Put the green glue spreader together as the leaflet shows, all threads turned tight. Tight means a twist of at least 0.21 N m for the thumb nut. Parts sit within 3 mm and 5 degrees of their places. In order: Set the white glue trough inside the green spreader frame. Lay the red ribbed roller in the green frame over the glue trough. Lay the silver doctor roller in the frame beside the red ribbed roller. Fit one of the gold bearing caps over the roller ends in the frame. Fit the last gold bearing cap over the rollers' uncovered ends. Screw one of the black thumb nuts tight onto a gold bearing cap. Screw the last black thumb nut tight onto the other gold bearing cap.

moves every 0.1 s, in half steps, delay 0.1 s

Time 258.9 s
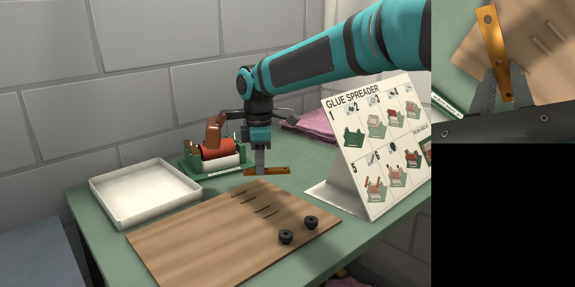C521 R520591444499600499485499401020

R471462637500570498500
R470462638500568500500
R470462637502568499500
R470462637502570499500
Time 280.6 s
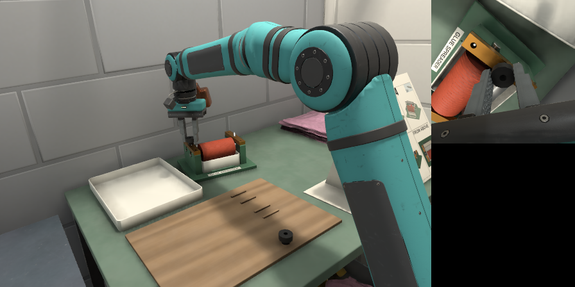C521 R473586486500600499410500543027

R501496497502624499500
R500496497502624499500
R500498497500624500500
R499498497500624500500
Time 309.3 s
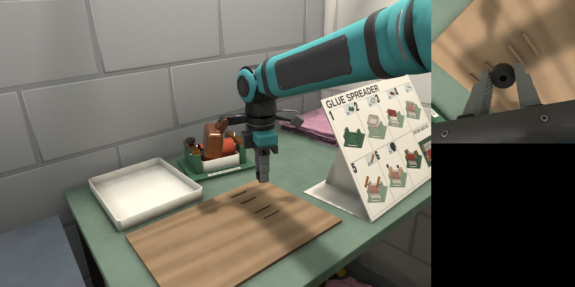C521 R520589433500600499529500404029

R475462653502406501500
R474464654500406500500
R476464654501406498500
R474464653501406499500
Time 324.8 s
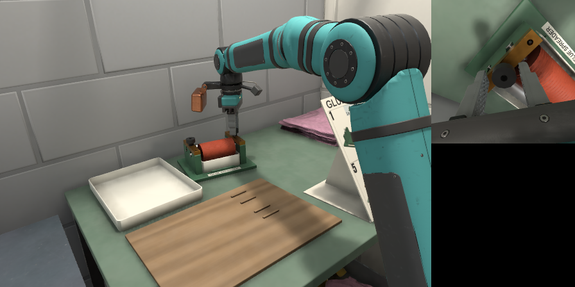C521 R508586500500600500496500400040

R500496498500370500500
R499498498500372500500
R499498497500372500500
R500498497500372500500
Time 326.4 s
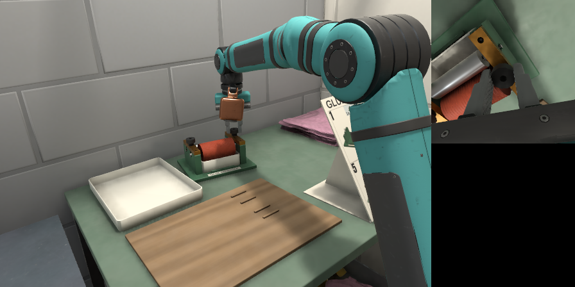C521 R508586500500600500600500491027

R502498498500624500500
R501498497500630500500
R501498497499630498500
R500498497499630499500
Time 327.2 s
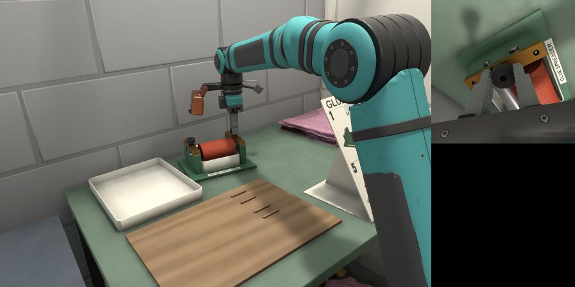C521 R508586500500600500479500402027

R500498500500628500500
R500498500500628500500
R500498500500630500500
R500498500500630500500
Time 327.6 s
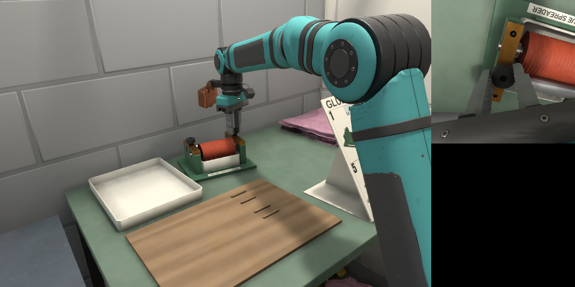C521 R508586500500600500421500439027

R500498500500628500500
R502498501500628500500
R502498500500628500500
R502498500500630500500
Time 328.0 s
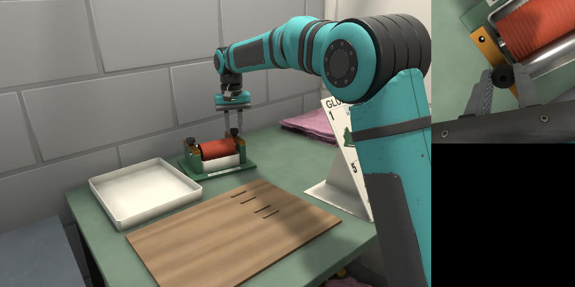C521 R508586500500600500403500526027

R502498499500630500500
R503498501500628500500
R503498500500628500500
R503498500500628500500
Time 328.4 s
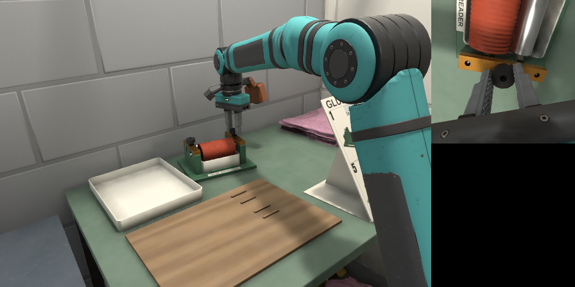C521 R508586500500600500444500583027

R503498499500630500500
R502498499500630500500
R502498500500628500500
R504498500500628500500
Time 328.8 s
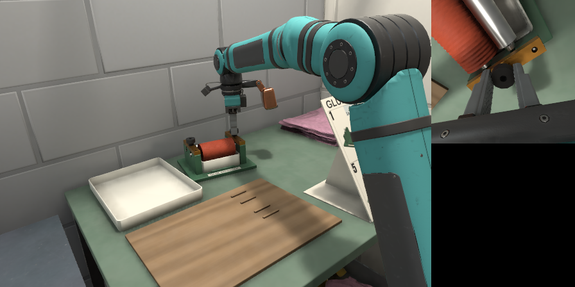C521 R508586500500600500522500598027

R504498499500628500500
R503498498500604500500
R503498497500562500500
hold
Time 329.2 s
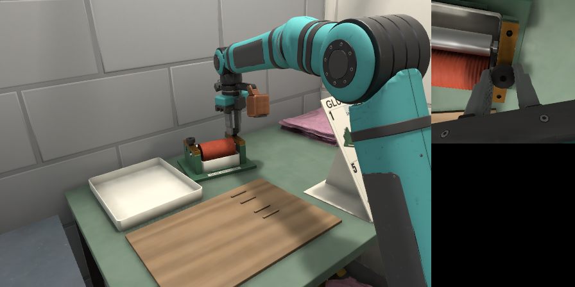C521 R508586500500600500583500556027

hold
hold
R504498498500500500513
hold
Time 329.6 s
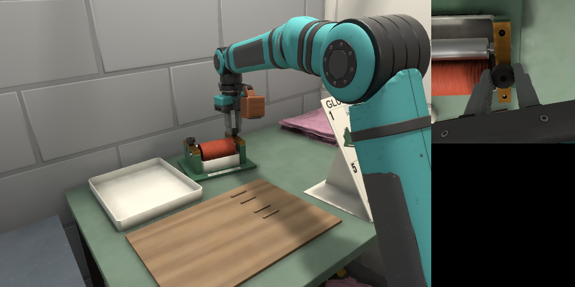C521 R508586500500600500584500554027

hold
hold
R497496498500492500500
R498496499500456500500
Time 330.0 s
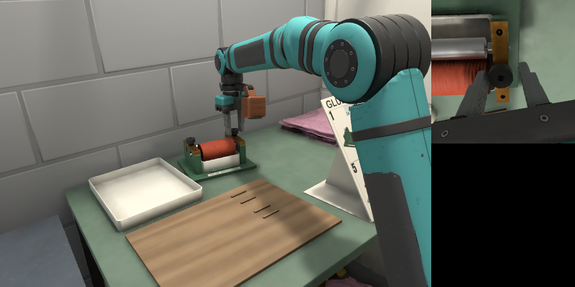C521 R509586500500600500584500555040

R499496497500414500500
R500496497500386500500
R500496497500376500500
R501498497501376502500
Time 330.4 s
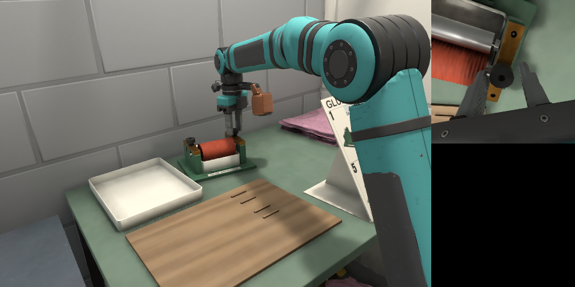C521 R509586500500600500546500589040

R501498497501376502500
R499496496502376500500
R498496498502376500500
R498498498502376500500
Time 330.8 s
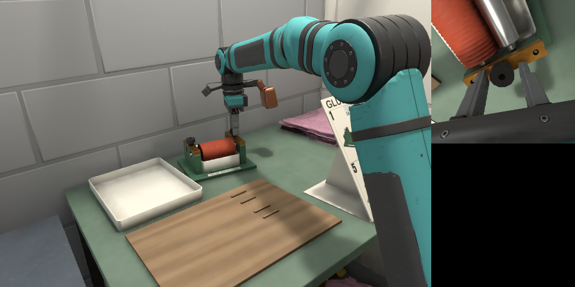C521 R508586500500600500460500592040

R501498498502376501500
R501496496502376501500
R500496497501376499500
R501496497502376499500
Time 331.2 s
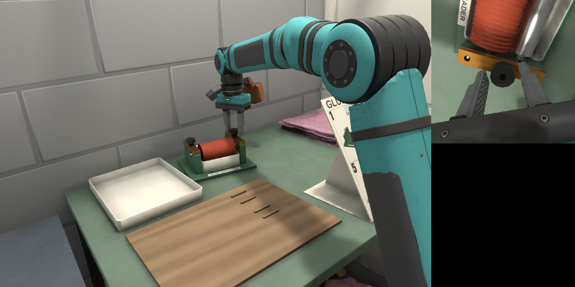C521 R509586500500600500407500537040

R499498498500376500500
R499496496500376502500
R500496498500376502500
R500496498502376500500
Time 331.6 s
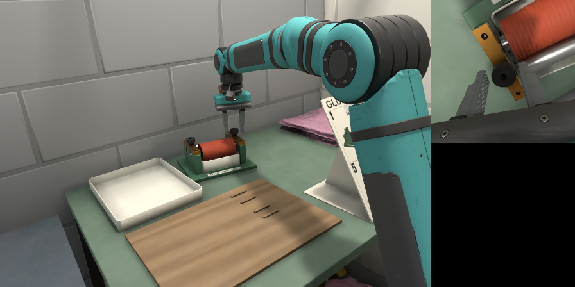C521 R508586500500600500405500469040

R501498498500376500500
R499498497500376500500
R500498497500376500500
R501496497501376502500
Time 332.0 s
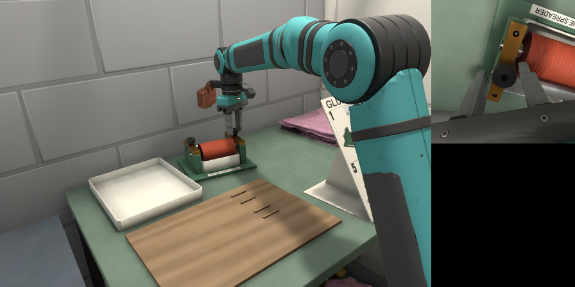C521 R508586500500600500463500407040

R501496497500376500500
R500496498500376500500
R498498498500376500500
R498498498500376500500
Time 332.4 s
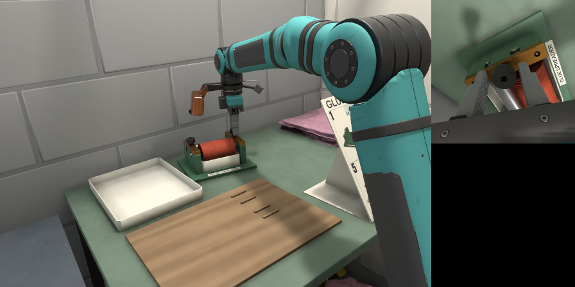C521 R509586500500600500531500405040

R501498498500376500500
R500496497500376500500
R500496497500384500500
R501496497500420500500
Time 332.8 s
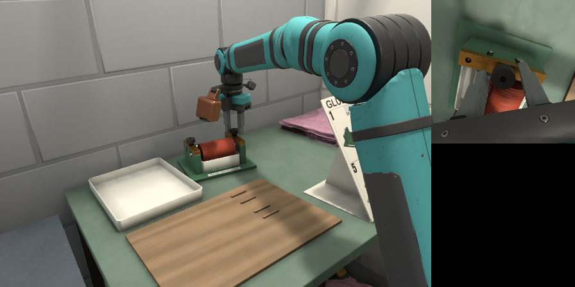C521 R508586500499600500589501454040

hold
R499498498499490498500
R500498498500498498480
hold
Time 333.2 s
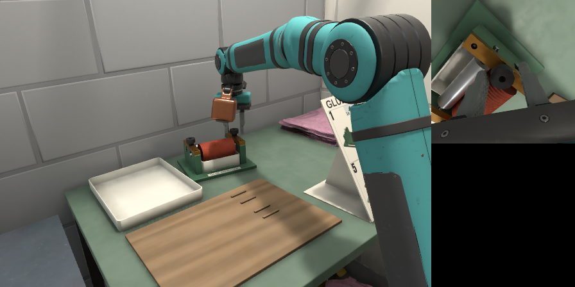C521 R509586500500600500598500479040

hold
R501496496
R501496496500508500500
R501496496500544500500
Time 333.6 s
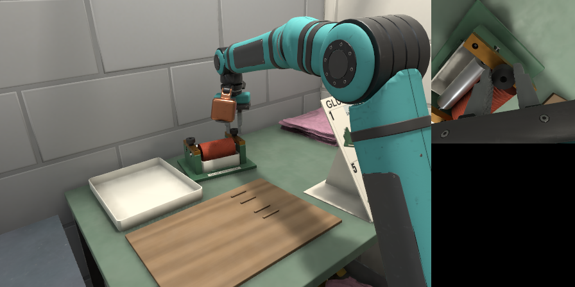C521 R508586500500600500598500478027

R501496496500586500500
R501496496500614500500
R501496497500624500500
R500496497500626500500
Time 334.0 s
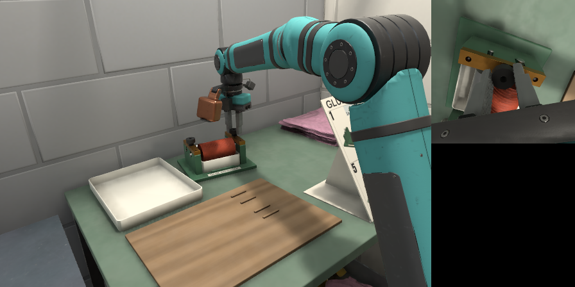C521 R509586500500600500560500420027

R500496497500626500500
R499496497500624500500
R499496497500624500500
R498496498500624500500
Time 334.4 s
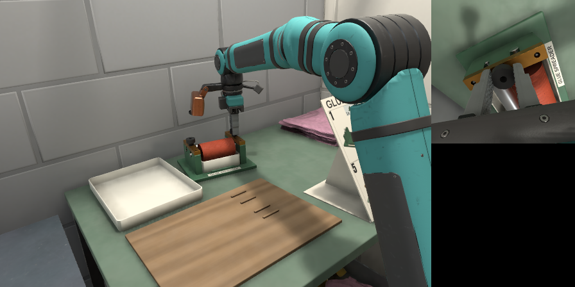C521 R509586500500600500485500401027

R500496500500624500500
R500496500500624500500
R500496500500624500500
R498496501500624500500
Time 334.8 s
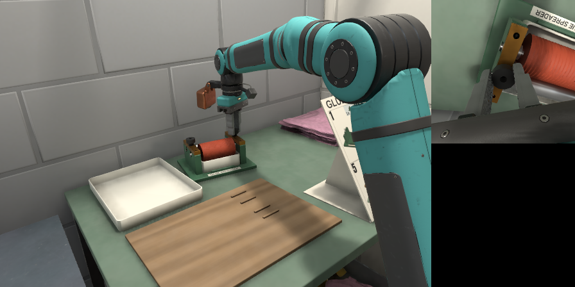C521 R508586500500600500426500433027

R499496501500624500500
R499496502500624500500
R499496502500624500500
R502496502500624500500
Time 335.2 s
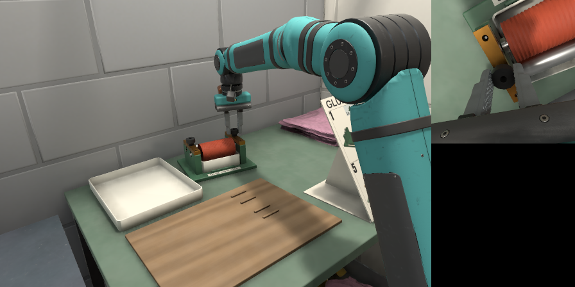C521 R508586500500600500401500515027

R502496502500624500500
R502496501500624500500
R503496501502626499500
R503496500502626499500
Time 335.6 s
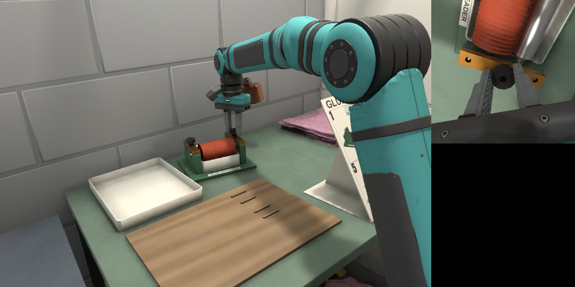C521 R508586500499600500433500574027

R504496501499624499500
R504496500498624499500
R504498499499624497500
R504498501500624498500
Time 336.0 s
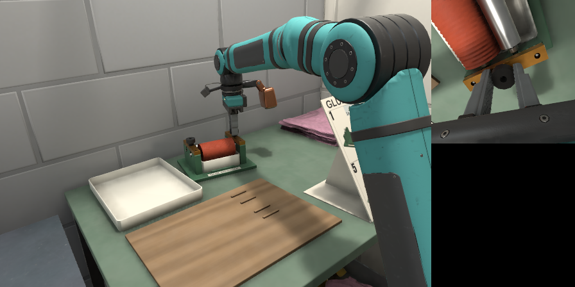C521 R508586500499600500505500600027

R504498500498624498500
R504498499498624499500
R504498498497618499500
R503498498499580498500
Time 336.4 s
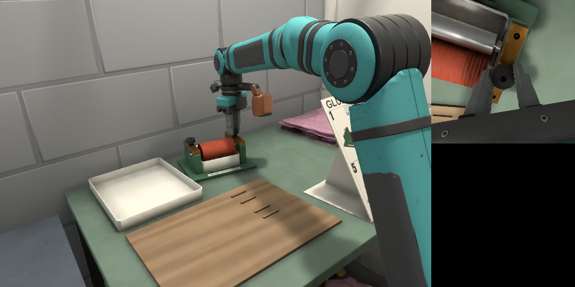C521 R508586500500600501579500562027

R503496497499540499500
hold
hold
hold
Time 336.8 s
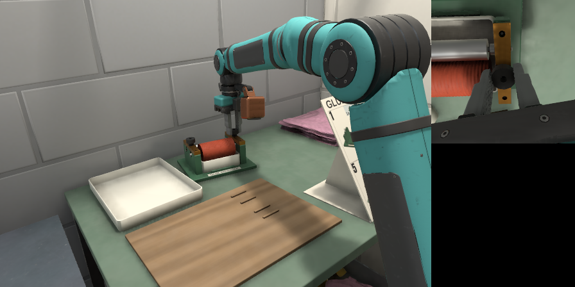C521 R508586500500600501585500553027

R504496498498498499513
hold
R502498497
hold
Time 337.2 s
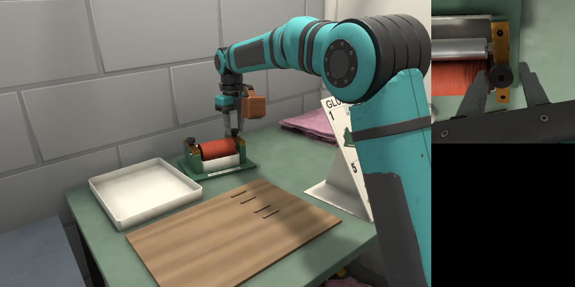C521 R509586500500600500584500554040

R499498497500492500500
R499496497500456500500
R499496497500416500500
R500496497500386500500
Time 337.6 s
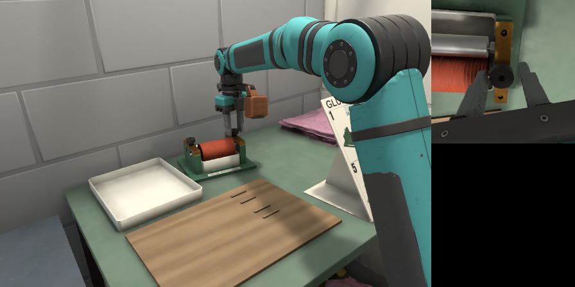C521 R509586500500600500562500578040

R500498497500378500500
R501498497501376502500
R500496496501376502500
R499496496502376500500
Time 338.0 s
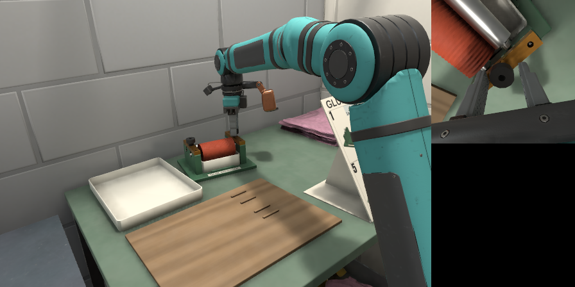C521 R509586500499600499498501600040

R500496498502376500500
R498496498502376500500
R501496498500376500500
R501496496500376500500
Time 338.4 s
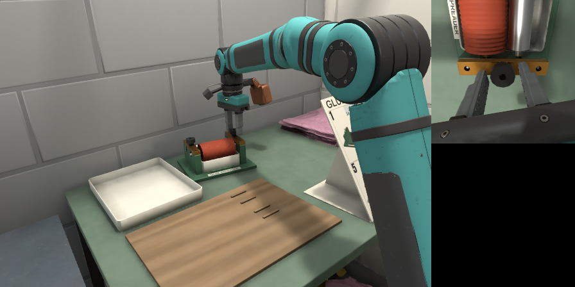C521 R509586500500600499422500562040

R500498497501376501500
R501498497501376502500
R501496497503376501500
R499496496502376500500
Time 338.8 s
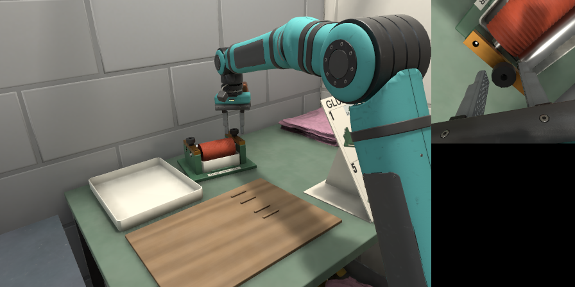C521 R509586500500600500400500498040

R500496496502382500500
R500496498500420500500
R501496498500462500500
hold
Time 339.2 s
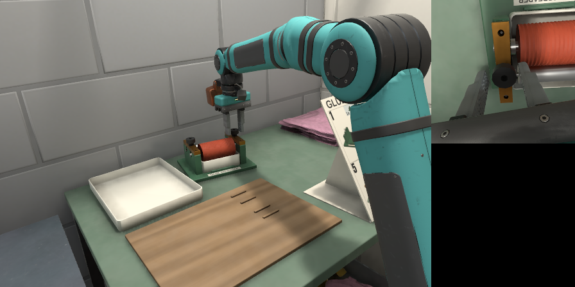C521 R509586500500600500416500446040

R499498497500498500480
hold
hold
hold
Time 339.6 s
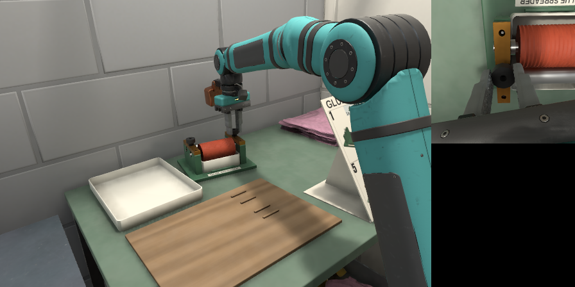C521 R508586500500600500416500445027

R501498498500508500500
R501498498500548500500
R501498498500592500500
R501498498500622500500
R503498499500630500500
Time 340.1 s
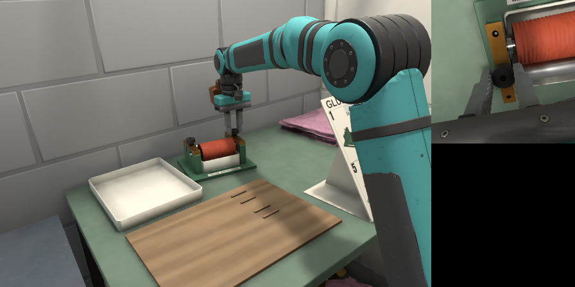C521 R508586500500600500401500488027

R502498498500632500500
R502498500500632500500
R502498499500634500500
R504498498500634500500
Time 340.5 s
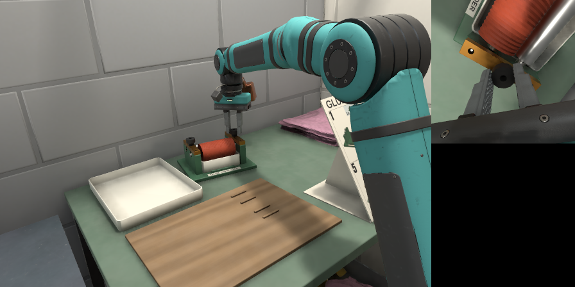C521 R508586500500600500424500564027

R504498499500634500500
R504498498500632500500
R503498499500632500500
R504498499500630500500
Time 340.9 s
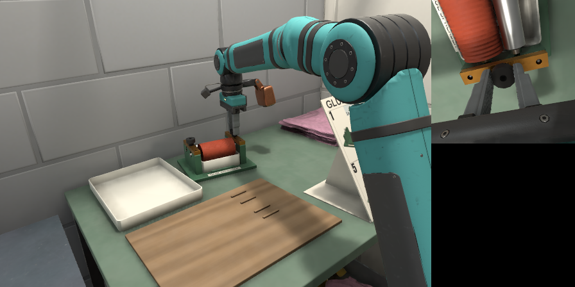C521 R508586500500600500496500600027

R504498498500612500500
R504498497500586500500
R503498497499552498500
hold
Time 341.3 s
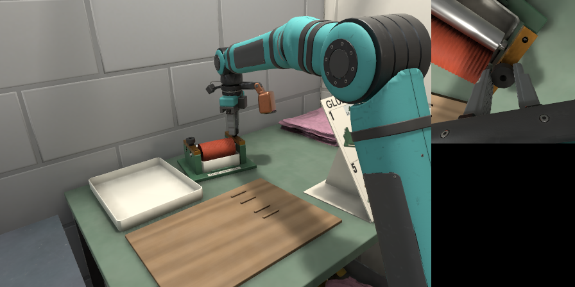C521 R508586500499600500549500587027

hold
R503498498
hold
R503498498500504500514
hold
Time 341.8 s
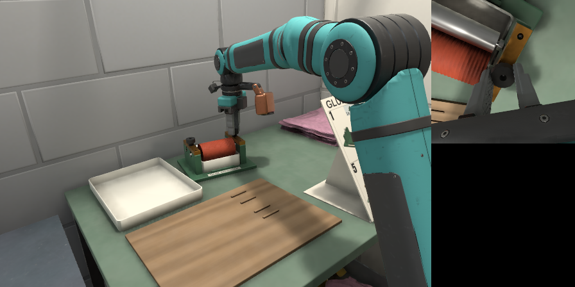C521 R508586500500600500551500586027

hold
hold
R498494497
R499482498
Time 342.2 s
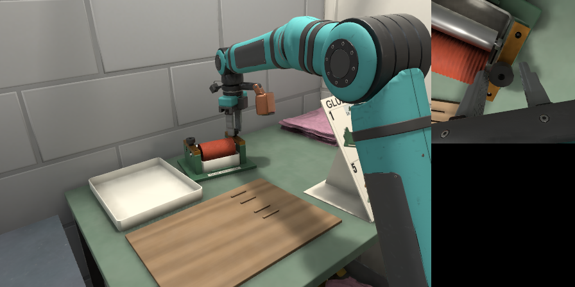C521 R509586500500600500553500585041

R501466497
R501440494
R503420489500500500540
R509408476500500500540
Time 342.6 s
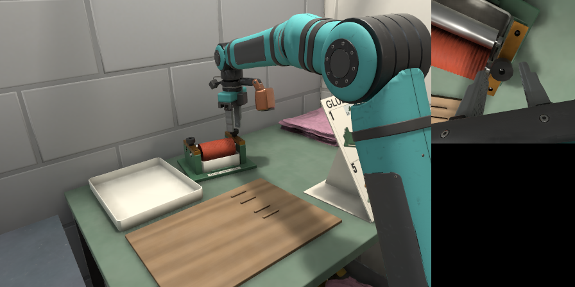C521 R509578499500600500553500585042

R514408458500500500540
R522418437500500500526
R526432425
R525450430
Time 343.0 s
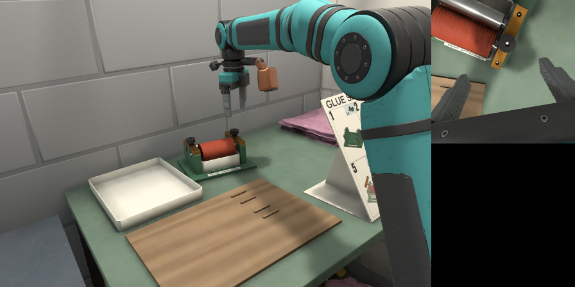C521 R512563490500600500553500585090

R519466448
R510482470
hold
hold
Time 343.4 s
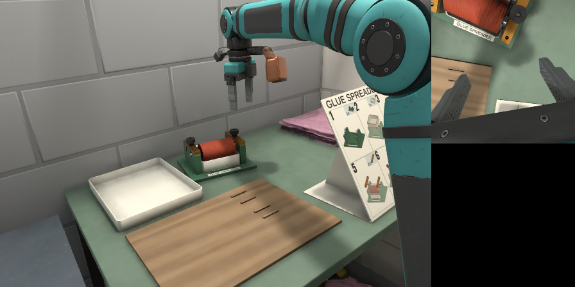C521 R515559484500600500553500585090

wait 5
R500498496
hold
hold
R498496497
hold
hold
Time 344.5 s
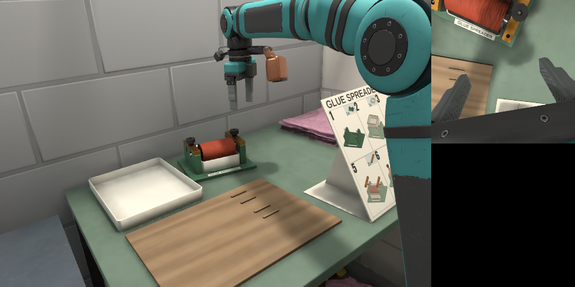C521 R515559483500600500553500585090

hold
hold
hold
hold
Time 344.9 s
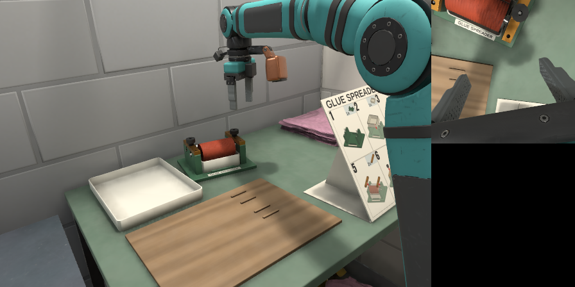C521 R514559483500600500553500585090

hold
hold
hold
hold
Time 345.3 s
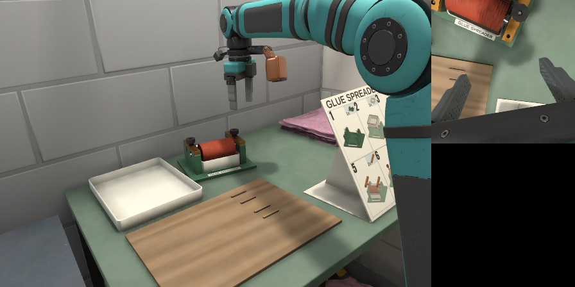C521 R514559483500600500553500585090

done
